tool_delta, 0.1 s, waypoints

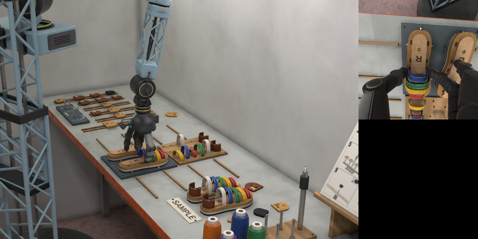R -132 955 2068, 0 100 0, -49 0 87, 50, tips 0 -38 175, 30 95 176, 0 35 177, -30 95 176. Base. Camera 1020, 0 36 93, 100 -1 0

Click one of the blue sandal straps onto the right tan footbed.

R500500480500500500514t500493500i500517491m500507500r500517491 B500500500
